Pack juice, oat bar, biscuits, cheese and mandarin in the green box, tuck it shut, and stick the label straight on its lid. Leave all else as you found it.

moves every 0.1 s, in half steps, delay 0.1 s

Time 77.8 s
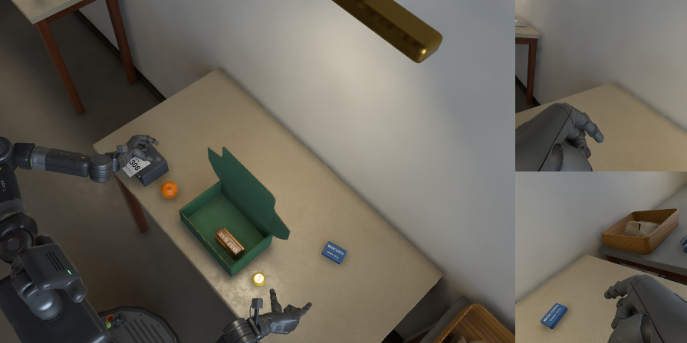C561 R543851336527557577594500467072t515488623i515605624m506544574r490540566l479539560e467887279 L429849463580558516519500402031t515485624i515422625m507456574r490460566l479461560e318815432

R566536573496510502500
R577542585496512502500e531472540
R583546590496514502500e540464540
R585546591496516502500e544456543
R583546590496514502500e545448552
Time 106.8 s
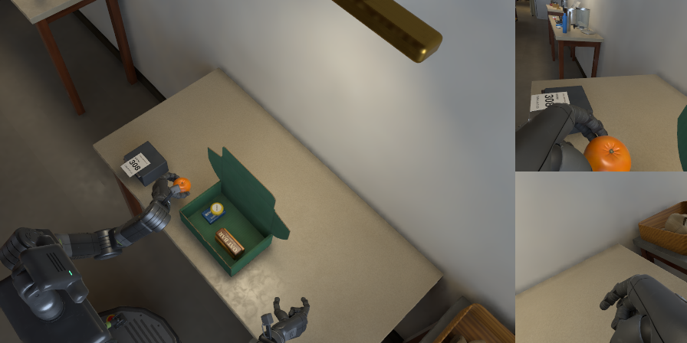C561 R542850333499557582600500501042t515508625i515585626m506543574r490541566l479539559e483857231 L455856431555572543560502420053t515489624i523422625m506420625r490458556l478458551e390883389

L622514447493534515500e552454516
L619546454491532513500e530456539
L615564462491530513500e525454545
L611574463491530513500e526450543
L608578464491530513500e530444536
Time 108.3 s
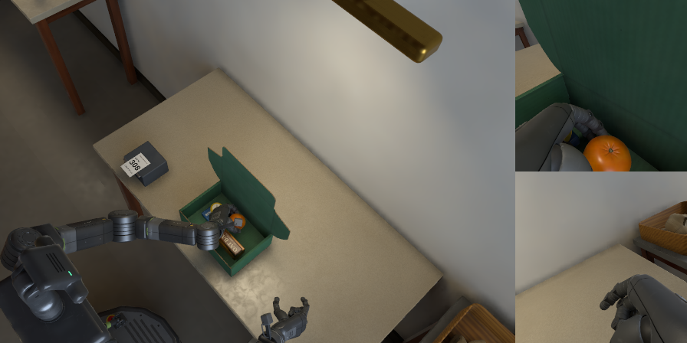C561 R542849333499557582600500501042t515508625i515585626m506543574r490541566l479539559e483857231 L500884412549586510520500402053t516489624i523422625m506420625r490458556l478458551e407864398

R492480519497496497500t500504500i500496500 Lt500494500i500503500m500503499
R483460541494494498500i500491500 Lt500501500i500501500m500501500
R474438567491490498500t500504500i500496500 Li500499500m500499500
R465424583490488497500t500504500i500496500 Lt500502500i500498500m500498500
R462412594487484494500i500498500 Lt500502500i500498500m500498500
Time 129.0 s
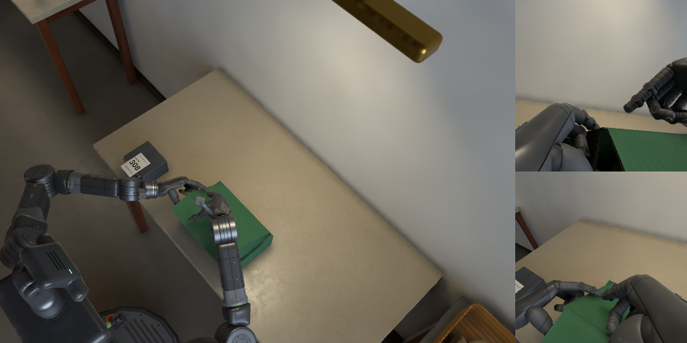C561 R472840405439575524550514586077t515491624i519601626m504565617r489551607l479540587e501836301 L467858419576550459439534428056t515502624i515405625m505456574r490460566l479461560e338853430

Rm500517500r501524500l496539498
Rm500509499r500510498l500516494 Lm501500501
hold
hold
Rr500501500l500501499
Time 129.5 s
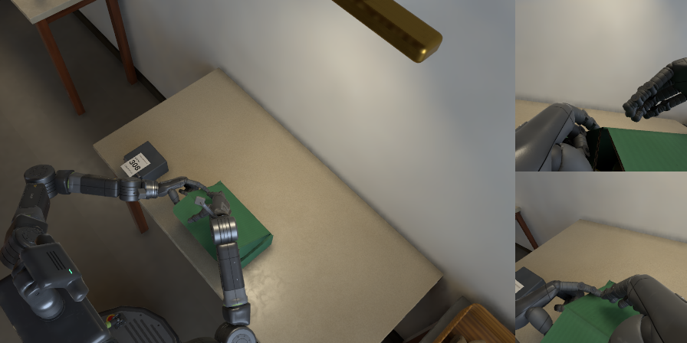C561 R472840405439575524550514586096t515488623i520601626m504606625r487606622l472603603e501836301 L467858419576550459439534428056t515502624i515405625m506456574r490460566l479461560e338853430

R501500496501500498500t500508501i501499500m500496500r500496500l500498501
R499504492504500495500t500514501i501493500m500490500r500490500l500494503
R497510485508498491500t500515501i500492499m500487500r500488500l500491504
R496512480511498491500t500508500i500494499m500488500r500488500l500495502 Lm500501502
R497510482509498492500t500506500i500493499m500495500r500495500l500495502
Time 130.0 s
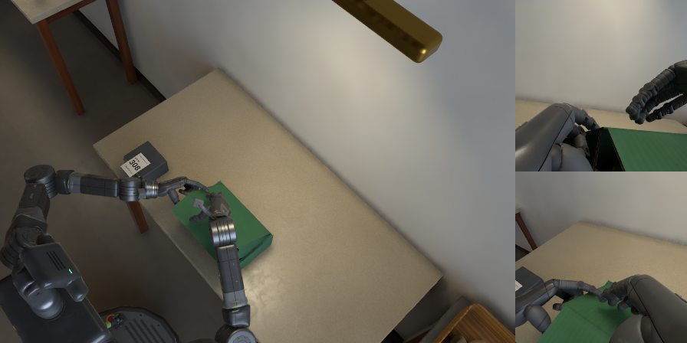C561 R472841404441577526550510586080t515500624i521594626m504597625r487598622l473595607e501837300 L467858419576550459439534428056t515502624i515405625m506456574r490460566l479461560e338853430

R499506489i500495500m500495500r500495500
R500502494501500498500t500504500i500499500m500499500r500496500 Lm500500501
Rt500508500i500499500m500497500
Rt500500501m500497500 L497498500
R500496497t500498500 L487496512i500501501
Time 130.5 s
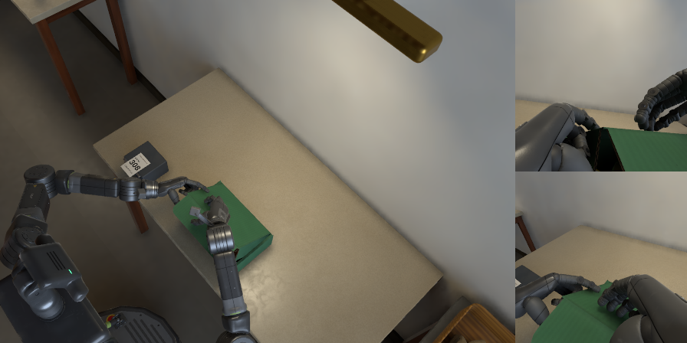C561 R472843402444578528550505587066t515508624i521589625m504590625r487588622l473589609e501839296 L467858419576550459439534428056t515502624i515405625m506457575r490460566l479461560e338853430

Rm500499500 L472492526502498501500
L457486537m500499499
L458484546499498502500
L479486561498498506500i500500499
L509492582497498513500
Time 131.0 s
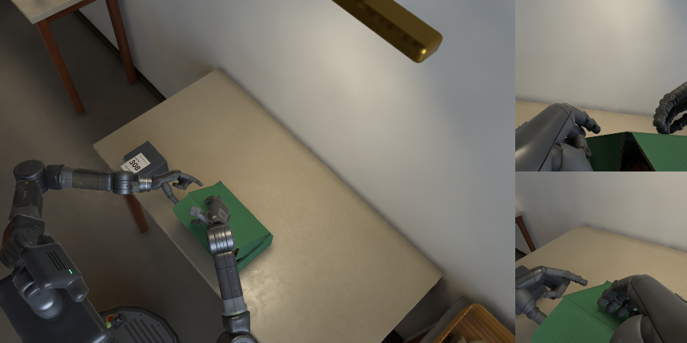C561 R472843402444578528550505587066t515506624i521587625m504587625r487588622l473589609e502839296 L460856425576550460440533428056t515502624i515406626m506456575r490460566l479461560e331846431

L545502594493496520500e558422537
L574512598492496525500i500499500e591428536
L594518586492496525500e617446527
L606520567493496523500e633472514
L618522538495496522500e642490501
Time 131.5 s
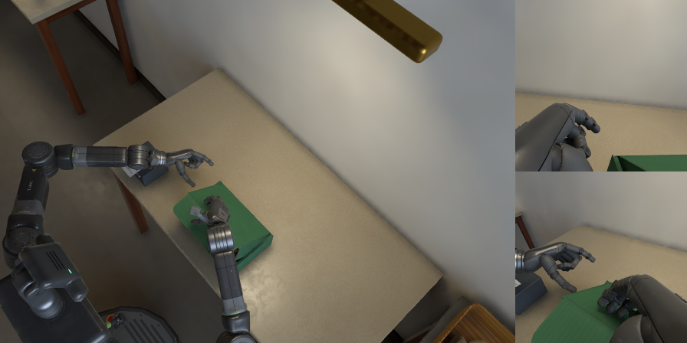C561 R472843402444578528550505587066t515506624i521587625m504587625r487588622l473589609e501839296 L471859448569560458437519425056t515502624i515405625m506456574r490460566l479461560e346830439

L625524508494496519500e646502486
Rr500499500 L630524477497496516500e645504472
L626524458497496513500e639504461
L618528446497496510500e630506451
L597534446497496510500
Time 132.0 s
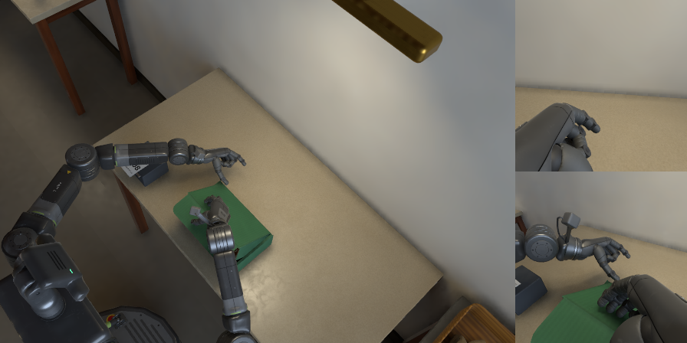C561 R472843402444578528550505587066t515506624i521587625m504587625r487588621l473589609e501839296 L501865450560567457437507423056t515501624i515405625m506456574r490460566l479461560e379829435

L550542454497498510500
L509548465497498510500
L487540478
R496500499503500497500 L486524485
R496504499508500491500 L491512489
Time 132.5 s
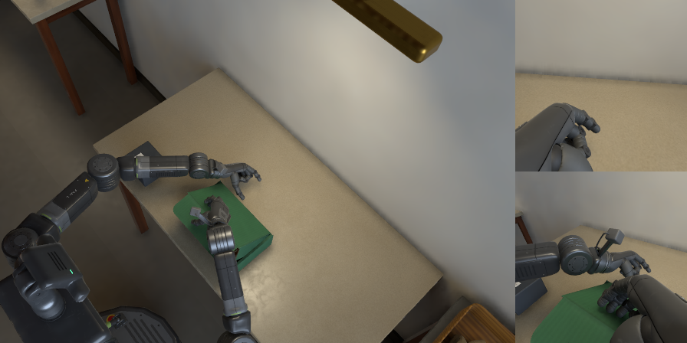C561 R472843402444578528550505587066t515506624i521587625m504587625r487588621l473589609e501839296 L512875441556571456438500421056t515501624i515405625m506456574r490460566l479461560e393831428

R497510497514500483500 L495504490
R498514496517500480500 L495498493
R498518499518500479500 L494498495
R500520500520500480500
R502522501518500482500 L497498495
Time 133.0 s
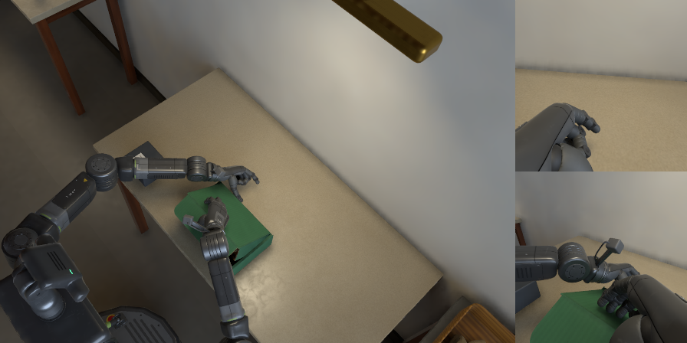C561 R472845402454581537549489586067t516506624i521587625m504587625r487588621l473589609e501842293 L511877440556571456438500421055t515500625i515405625m506456574r490460566l479461560e391832429

R505522504514500483500t498501500 Lt500502500
R508522507512500486500
R509520508509500489500t497503500 Lt500504499
R509518508508500491500
R506512505 Lt499505499
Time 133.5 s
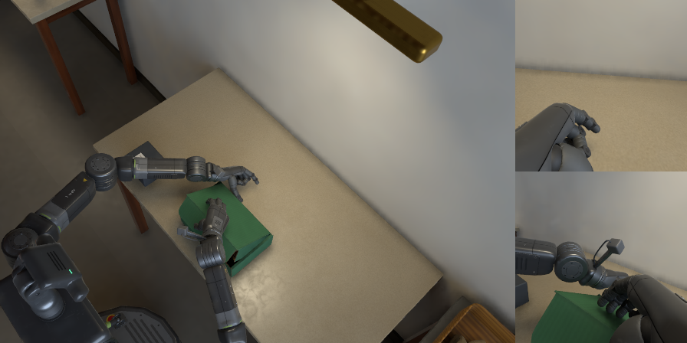C561 R474851403464581546547473584069t517504624i521587625m504587625r487587621l473589609e500848289 L511876439555571456438500421054t515499625i515405625m506456574r490460566l479461560e391832429

Rt496505500 Lt499506499
Lt499507499
hold
Rt496506500
R503500500t498503500i500495500m500496500r500495500l500497500 Lt499507499
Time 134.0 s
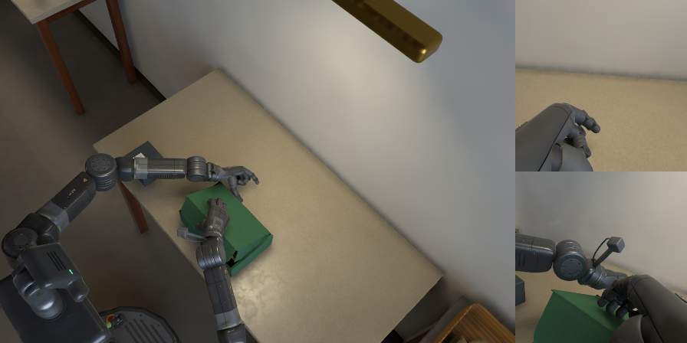C561 R474852404465581548546470584068t516504624i521587625m504587625r487587621l473589609e500849289 L511876440556571456438500421055t515500625i515405625m506456574r490460566l479461560e391832429

R506504502503502497500t498502500i500490500m500490500r500490500l500491500
R507508504505502494500t499505500i500499500m499500500r500495500l499496500
R507510504511502491500t498511500i500501500m500502500r500499500l499499499 Lt500506498
R507510504512500486500r500499500
R507510504513500485500r500499500e496512489
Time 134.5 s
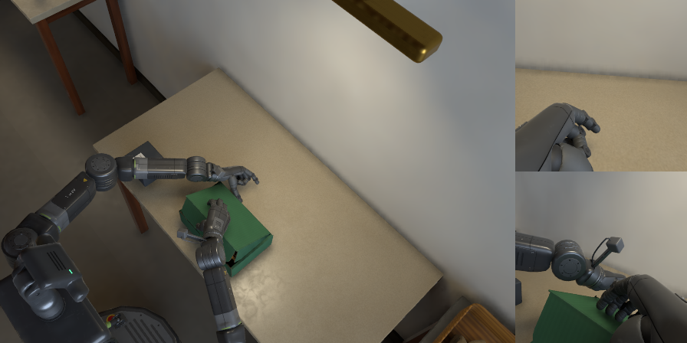C561 R475853405468580550545466582065t517504624i521583625m504585625r488582622l472583610e499851288 L511876440556571456438500421056t515501625i515405625m506456574r490460566l479461560e391832429

R507508504512500486500i500499500
R507506504512500489500t498508500
R507506504510500488500t498508500i500498500m500499500 Lt499509498
R506508502512502486500t498512500i500494500m500495500r500499500l500496500
R503510500512502486500t498512499i500493499 Lt499510498
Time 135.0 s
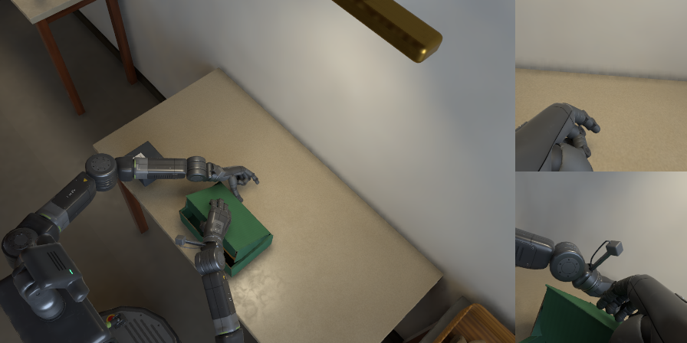C561 R477855406476578558541454579058t518511624i521583625m504585625r488581622l472584609e498853286 L511877440556571456438500421054t515500625i515405625m506456574r490460566l479461560e391832429

R498514496513500488500t498513498i500493499m500494499r500498500l500495500
R497512495512500489500t497513498i500493499m500494499l500495500
R497510497t498512498i500491499m500494499r500498500
Rt498512499i499489499m500493500r500498500l500497500 Lt500508498
Rt500512498i499488498m500493499r500498500l500497500
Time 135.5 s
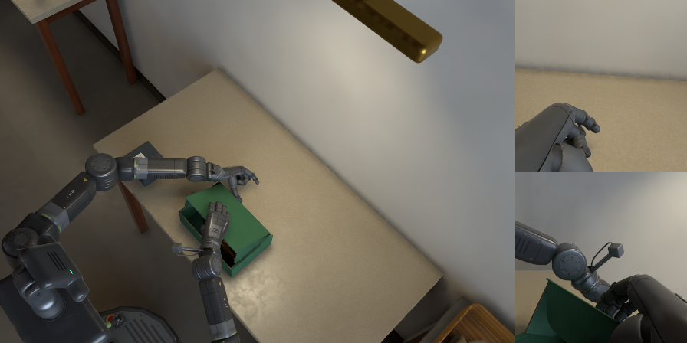C561 R477857405483575565536444574041t517522623i521577625m504578625r488579622l472576609e496859283 L511877440556571456438500421057t514503624i515405625m506456574r490460566l479461560e391832429

R498498499500500500500t501513497i499488498m500493499r500498500l500497500 L498498499
Rt502515497i500487498m500493499r500497500l500496500
Rt503515497m500493499 Lt500504499
Rt503515497i499487498m500492499r500497500l500497500
Rt503514496i499486497m500491498r500497499l500497500 Lt501500500
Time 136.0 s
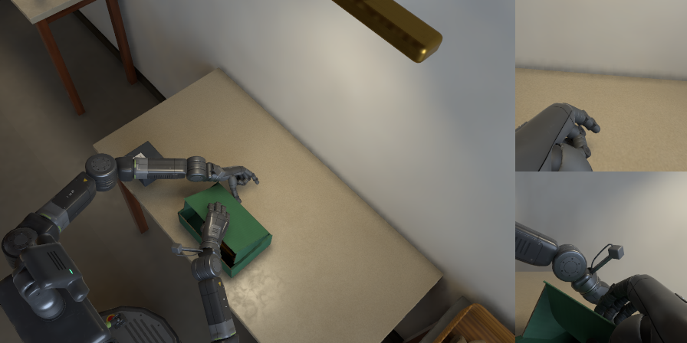C561 R477857406484574565536443574028t516529623i522571625m504573625r488575622l472571609e495859283 L511877440556571456438500421062t514507623i515405625m506456574r490460566l479461560e391832429

Rt503509498i499490498m500493499l500496500 Lt501498500
R500502497t502502499i499494499m500496499r500499500 Lt501496500
R500506497497502500500t502498501i499497500 Lt500495501
R500512497498502499500t501496501i500498500m499498500
R497520495504502493500t500497501i500498500
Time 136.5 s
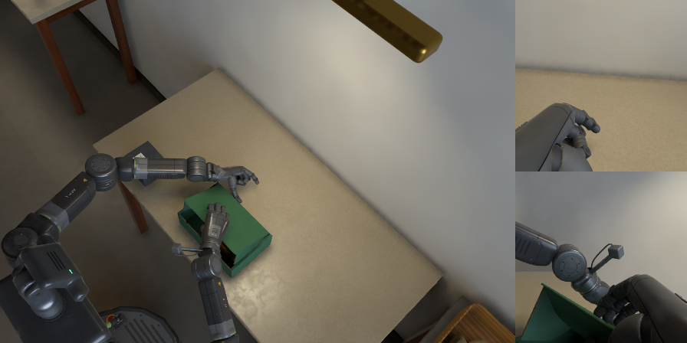C561 R477857405484574565536443574025t518530623i521569625m504571625r488572621l472567609e495859283 L511877440556571456438500421058t515504623i515405625m506456574r490460566l479461560e391832429

R495526493510502488500t499499500i500499500m500499500
R495528493512502486500m500499500
R497526495510500488500t498501500i500499500
R498522496509500489500i499500500m500499500
R500518497507500492500
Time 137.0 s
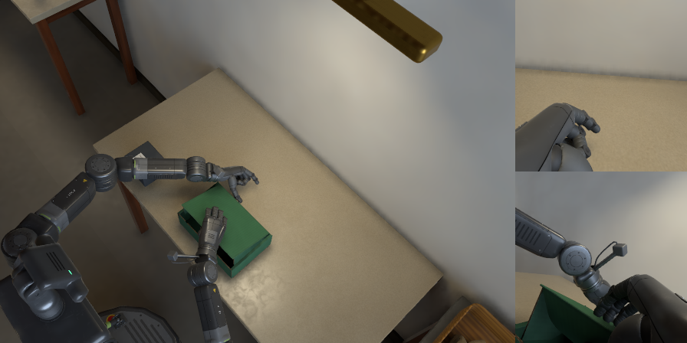C561 R476862404491570571531435569033t518523625i521570625m504572625r488572621l472567609e491866280 L511877440556571456438500421056t515502624i515405625m506456574r490460566l479461560e392832429

Rt498502500
Rt498502499m500499500
Ri501500500
hold
Rt498502500
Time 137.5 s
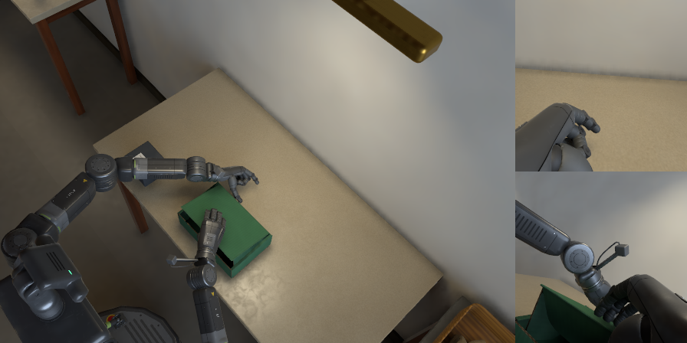C561 R475863404493568573528431567035t518521625i520571625m504572625r488572621l472567609e489869278 L511877440556571456438500421056t515502624i515405625m506456574r490460566l479461560e392832429

R500500497492500506500t499501500m500499500
R495498490483498517500t500500501i499500500m500501500
R492496488472498529500t500499500i499501500r500501500l500501500
R488494487463498540500i499501500m500500499r500502500l500503500
R485492487461500543500t500501499i500502500m500500499r500501500l500503500
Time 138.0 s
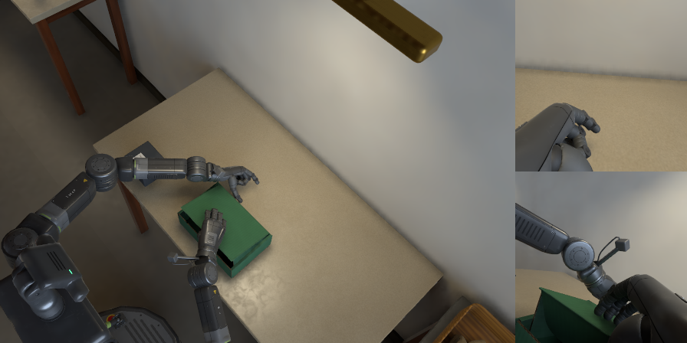C561 R475863403485574566534441573043t518517625i520572626m504576626r488575622l472568610e493864279 L511877440556571456438500421056t515502624i515405625m506456574r490460566l479461560e392832429

R486492488462500541500t500500499i500505500m500501499r500501499l500504500e530444526
R491496492466500537500t498495499i500510500m500507500r500505499l501512500 L497496497
R494498495468500534500t497489499i500514500m500513500r500510499l499523497
R495500496471500531500t497489500i501512500r500511500l502517498
R494502498474500528500t498494500r500510500l501506499
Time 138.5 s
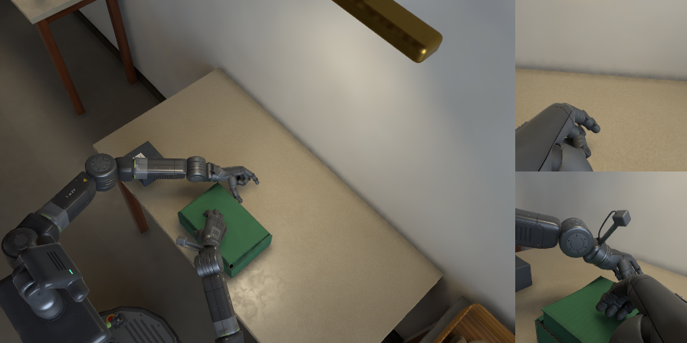C561 R472863400460581543547478585058t517510624i520582626m504584625r488586621l472584610e499852285 L511877439556571456438500421056t515502624i515405625m506456574r490460566l479461560e391832429

R496506499479498524500r500506500l501497501
R497508500482498521500t500501500l500498501
R500508500487500515500l500499501
R498510499r499498501l500501500
Rr499497501l500501500
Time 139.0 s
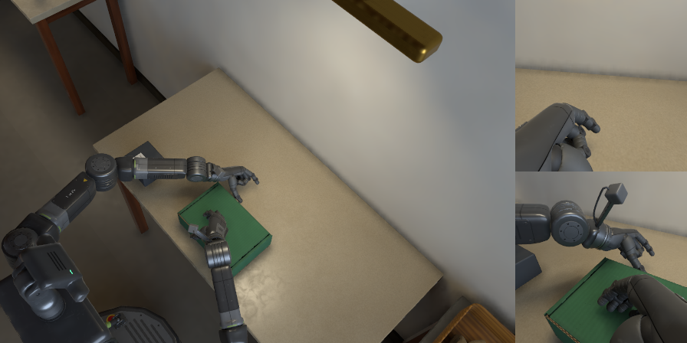C561 R471864399444578528549503587071t515504624i521589626m504590625r489597621l473590609e500849289 L511877440556571456438500421056t515502624i515405625m506456574r490460566l479461560e391832429

Rr498496501
Rr498494501
R497506500r498493501
Rr498492501
R497496497t500505500i500497500m500495500r498494501l499496500 L500490503t500494500i500504500
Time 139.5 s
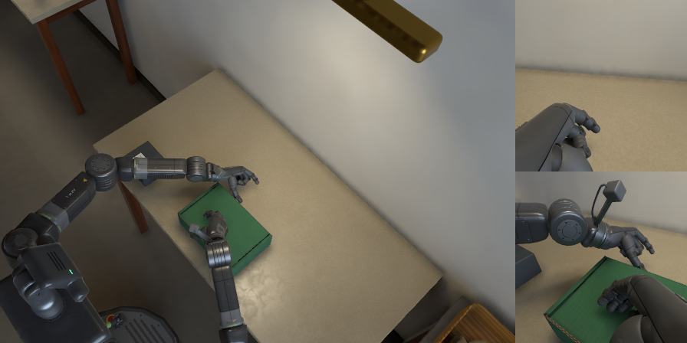C561 R471864399444578529549503587070t515504624i521589626m504590625r489596621l473590609e499850289 L511877440556571456438500421056t515502624i515405625m506456574r490460566l479461560e391832429

R497476497r499493501l499496500 L508472512501500498500t500489500i500510500
R514458502495504503500t500505500i500496500m500495500l500497500 L500448521507498498500t500487500i500512500
R552450513484516510500t500504500i500496500m500495500r500495500l500501499 L468426522515494495500t500487500i500512500
R587458522471530515500t500504500i500496500m500495500r500496500l499503498 L434408525523490491500t500488500i500512500
R604466529462540520500t500504500i500496500m500495500r500496500l499503498 L412400522528488489500t500490500i500512500
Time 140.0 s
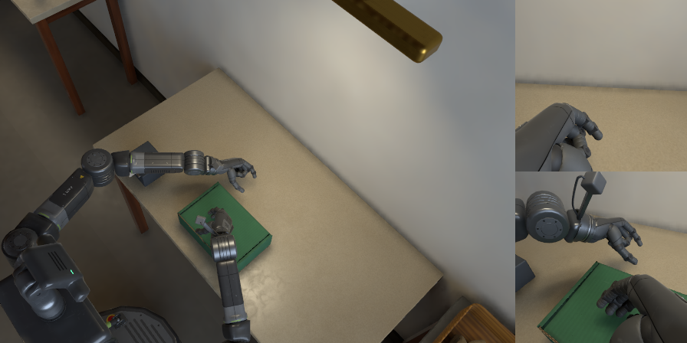C561 R477858400442577526555512583058t515510624i521584626m504583625r487588622l474582611e501845292 L508866444558572463441506420034t515487624i515419625m506456574r490460566l479461560e389828431

R604474529456546523500t500504500i500495500m500495500r500495500l499508498e498428570 L405400521528488489500t500491500i500507500
R591480523452548525500t500504500m500495500r500495500 L399402519529488488500t500499500i500506500
R571486516454546523500t500504500i500495500m500495500r500495500 L391414517530490489500t500498500e388480520
R549490511462540520500t500504500i500495500m500495500r500495500 L379434512530490489500t500501500i500502500e379490512
R532494506473530513500t500504500i500494500m500495500r500495500 L369456506529490491500t501493499i501508498m500500499r500500499l500499499e371500503
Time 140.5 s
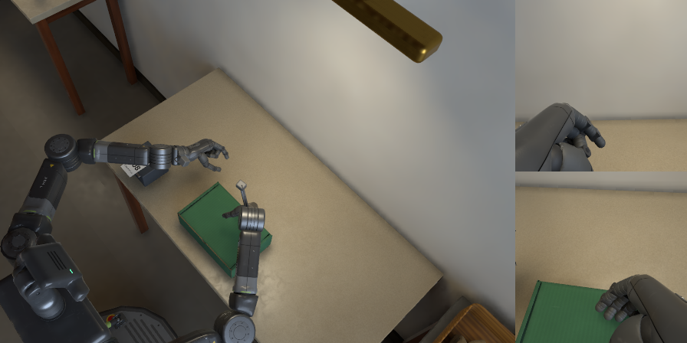C561 R499853406436574520573551546045t515516624i521577626m504575625r488580622l473590609e500829307 L484843451568572487451532419020t515479624i515430626m506456574r490460566l479461560e363821439

R514496499486516507500t500504500i500494500m500495500r500495500 L362484498526490491500t500497500i500501500m500501500r499500500l500499500e367512492
Rt500504500i500494500m500495500r500495500 L362504492523490491500t500496499i500505499r500500499e367512480
R501498496t500504500i500494500m500495500r500494500 L361524486522492493500t499501501i499497501m500500501r500500501
Rt500504500i500494500m500495500r500494500 L364536483519492493500
Rt500504500i500494500m500495500r500494500 L367548483518494494500
